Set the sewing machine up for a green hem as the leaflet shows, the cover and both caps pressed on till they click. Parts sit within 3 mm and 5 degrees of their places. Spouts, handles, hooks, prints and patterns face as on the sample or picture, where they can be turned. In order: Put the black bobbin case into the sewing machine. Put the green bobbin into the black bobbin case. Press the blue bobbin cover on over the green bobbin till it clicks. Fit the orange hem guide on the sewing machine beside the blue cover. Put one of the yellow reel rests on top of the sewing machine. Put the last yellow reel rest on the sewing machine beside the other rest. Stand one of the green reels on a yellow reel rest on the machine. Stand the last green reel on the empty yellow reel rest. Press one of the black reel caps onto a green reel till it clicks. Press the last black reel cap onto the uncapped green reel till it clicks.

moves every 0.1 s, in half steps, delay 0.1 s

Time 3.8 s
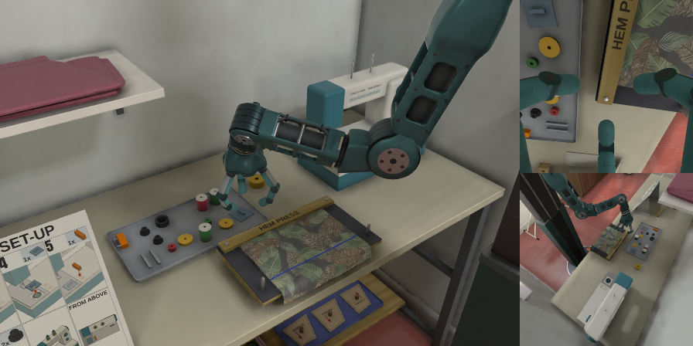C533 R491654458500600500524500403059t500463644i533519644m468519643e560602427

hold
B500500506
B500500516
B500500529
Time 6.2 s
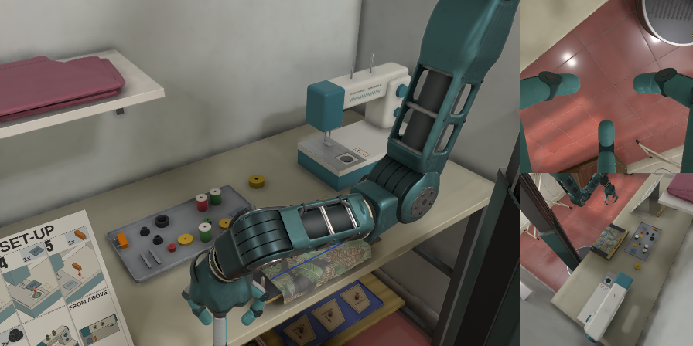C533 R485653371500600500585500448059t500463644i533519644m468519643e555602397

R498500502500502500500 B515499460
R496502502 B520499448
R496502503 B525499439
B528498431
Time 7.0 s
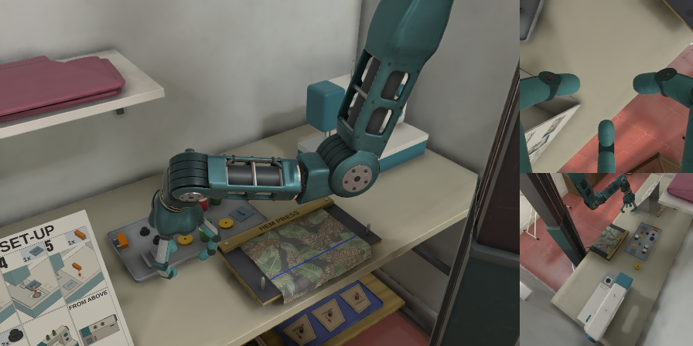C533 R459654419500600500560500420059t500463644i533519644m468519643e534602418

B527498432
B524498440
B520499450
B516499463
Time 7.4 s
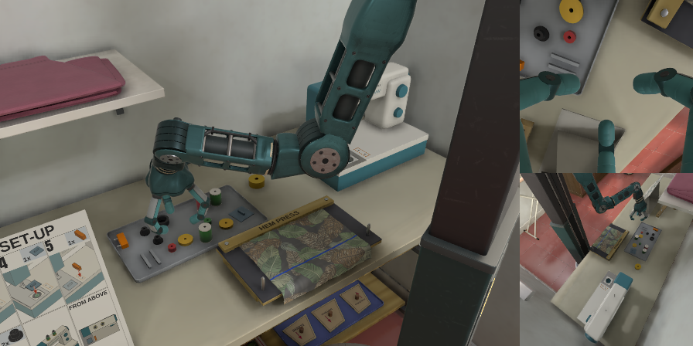C533 R453654446500600500545500411059t500463644i533519644m468519643e527602431

B510499476
R500498497500500500500 B504500489
R501498494
hold
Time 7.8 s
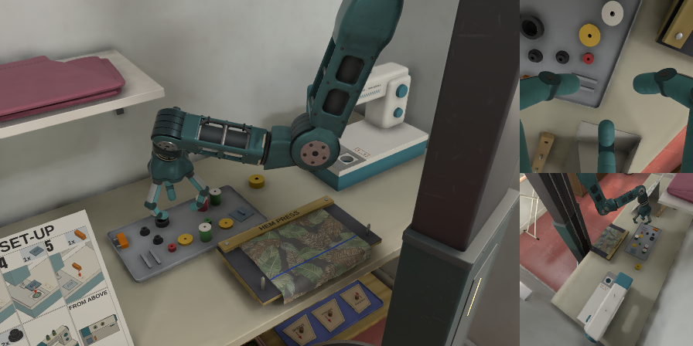C533 R452654452500600500541500409059t500463644i533519644m468519643e525602434

hold
hold
hold
hold
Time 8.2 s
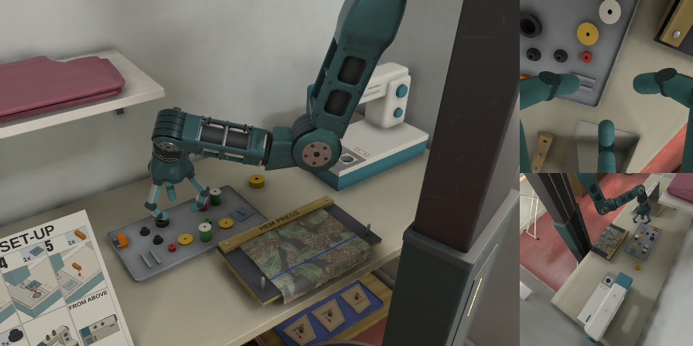C533 R452653452500600500541500409059t500463644i533519644m468519643e525602434

hold
hold
hold
hold
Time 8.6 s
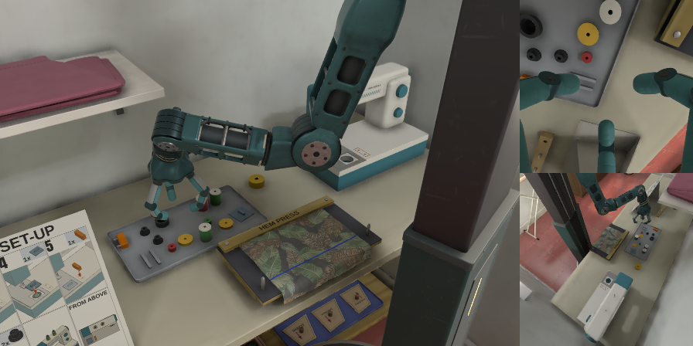C533 R452653452500600500541500409059t500463644i533519644m468519643e525602434

Re498510501
R500498500e497518500
Re497524500
Re494526499
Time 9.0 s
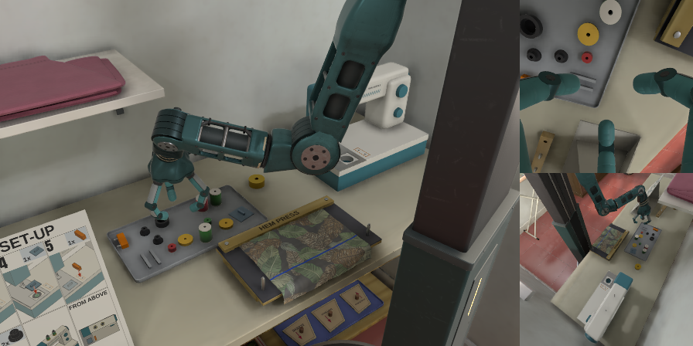C533 R452653452500600500541500409059t500463644i533519644m468519643e525605434

Re493532501
Re492534499
Re490536500
Re488538502
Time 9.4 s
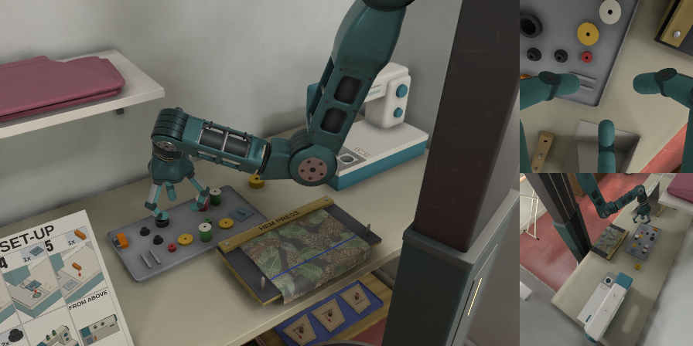C533 R452653452500600500541500409059t500463644i533519644m468519643e524612434

Re487540500
Re484538500
Re484538500
Re483536501
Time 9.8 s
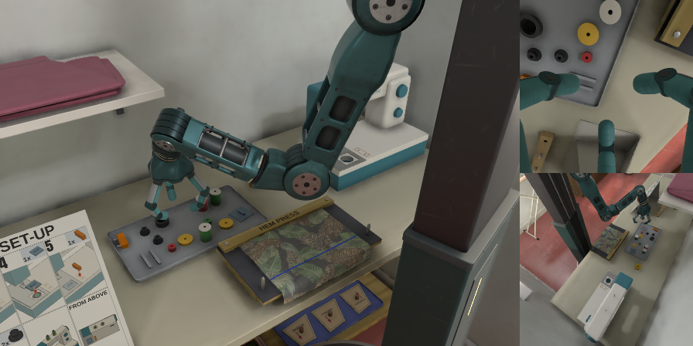C533 R452653452500600500541500409059t500463644i533519644m468519643e521620434

Re483536501
Re480536501
Re482532500
Re484526500
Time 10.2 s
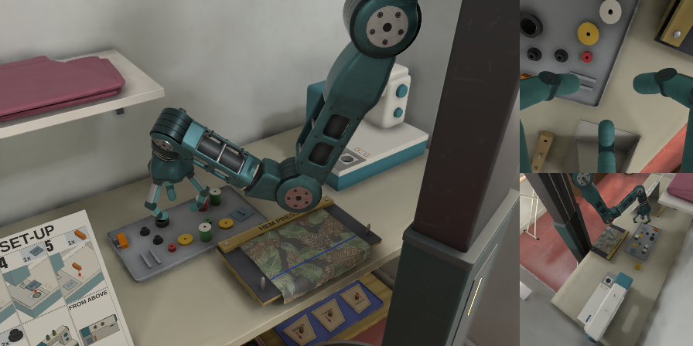C533 R452653452500600500541500409059t500463644i533519644m468519643e517628434

Re487522500
R500502500e488518502
Re492514499
hold
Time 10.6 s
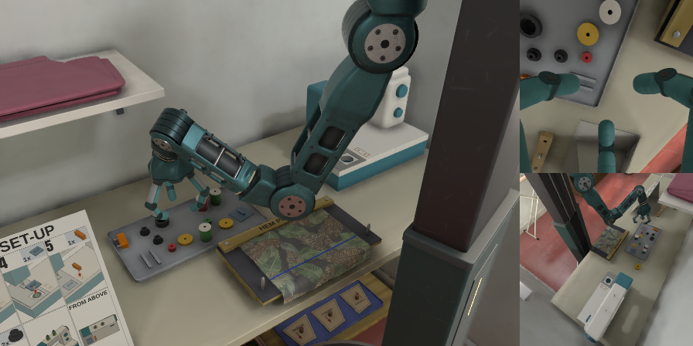C533 R452653452500600500541500409059t500463644i533519644m468519643e515632434

hold
hold
hold
R496510508500504500500
R490520516500508500500
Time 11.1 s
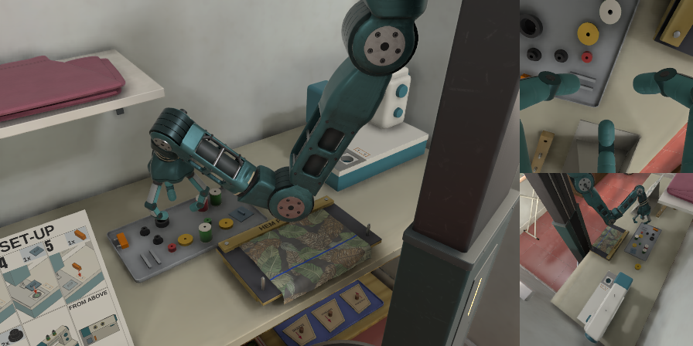C533 R452653452500600500541500409059t500463644i533519644m468519643e515632435

R482532528500516500500
R476542538500524500500
R472550544501530502500
R469552547501534502500
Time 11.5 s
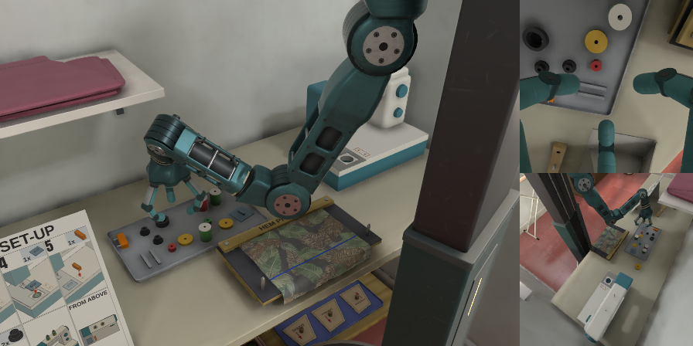C533 R448661458500600500528500404059t500463644i533519644m468519643e512631437

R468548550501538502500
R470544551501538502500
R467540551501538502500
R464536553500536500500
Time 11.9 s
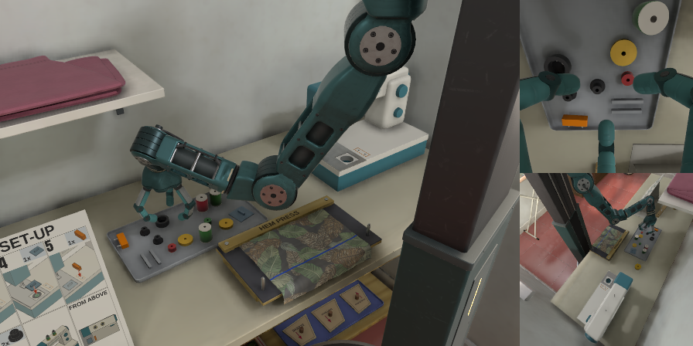C533 R442671469500600500501500400059t500463644i533519644m468519643e504626441

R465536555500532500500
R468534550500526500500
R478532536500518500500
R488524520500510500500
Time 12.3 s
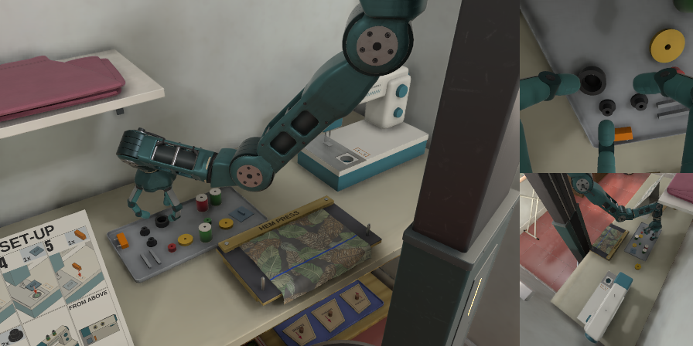C533 R434678480500600500479500402059t500463644i533519644m468519643e494618447

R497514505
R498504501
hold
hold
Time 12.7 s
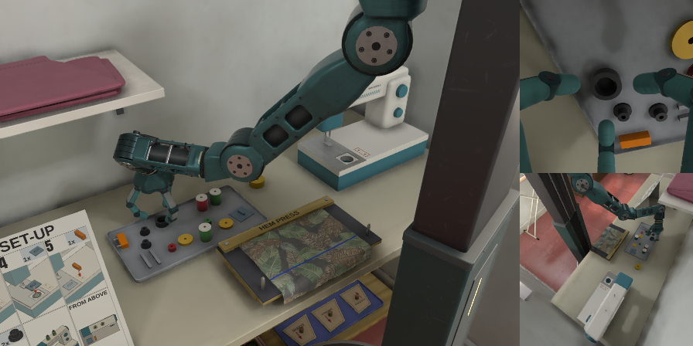C533 R433681481500600500476500403059t500463644i533519644m468519643e493617448

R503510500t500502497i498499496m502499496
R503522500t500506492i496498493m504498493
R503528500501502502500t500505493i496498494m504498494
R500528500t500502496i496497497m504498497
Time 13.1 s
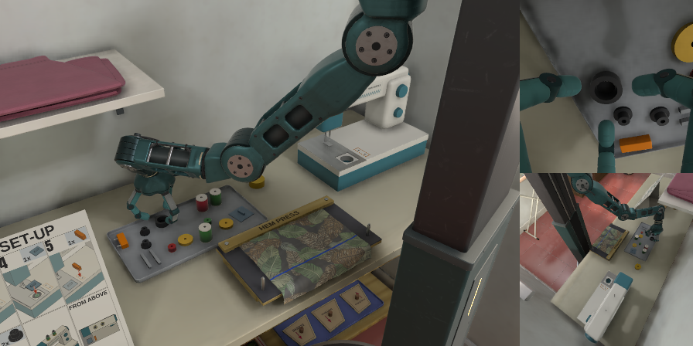C533 R434684481500600500476500403051t500467639i529517639m471517638e493617448

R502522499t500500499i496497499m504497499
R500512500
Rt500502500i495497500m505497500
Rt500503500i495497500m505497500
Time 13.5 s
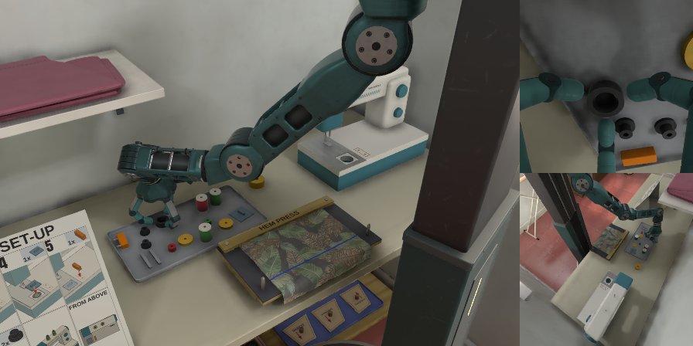C533 R434688481500600501476500403044t500468636i525514637m475514637e492616448

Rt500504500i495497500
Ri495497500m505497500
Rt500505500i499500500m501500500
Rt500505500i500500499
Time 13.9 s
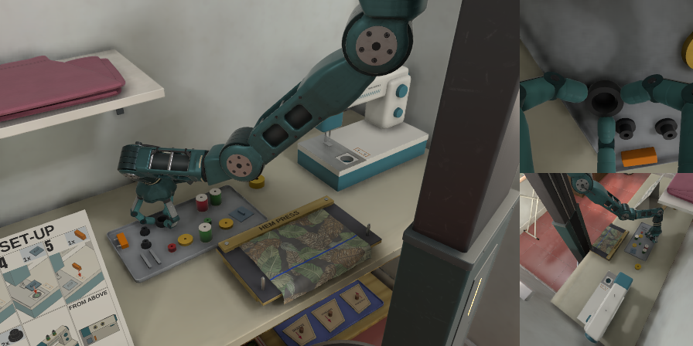C533 R434688481500600501476500403034t500472636i520512637m479512637e492616448

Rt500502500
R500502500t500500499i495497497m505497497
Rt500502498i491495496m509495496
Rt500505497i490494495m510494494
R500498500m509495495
